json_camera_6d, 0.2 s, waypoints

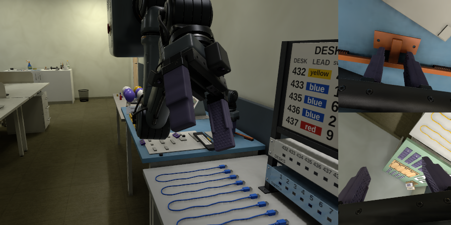R 46 24 314, 8 88 -46, 60 33 73, 94. L 360 104 1461, 7 95 30, -58 -21 79, 36. Base. Camera 490, 1 -97 -25
{"right": {"position": [0.046, 0.024, 0.314], "rotation": [-0.795, 0.335, 0.506, 0.602, 0.330, 0.727], "gripper": 0.094}, "left": {"position": [0.360, 0.104, 1.461], "rotation": [-0.815, 0.225, -0.534, -0.576, -0.206, 0.791], "gripper": 0.036}, "base": [0.000, 0.000, 0.000]}

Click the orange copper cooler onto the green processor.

{"right": {"position": [0.046, 0.024, 0.314], "rotation": [-0.795, 0.335, 0.506, 0.602, 0.329, 0.727], "gripper": 0.094}, "left": {"position": [0.361, 0.113, 1.464], "rotation": [-0.815, 0.228, -0.533, -0.575, -0.205, 0.792], "gripper": 0.036}, "base": [0.000, 0.000, 0.000]}
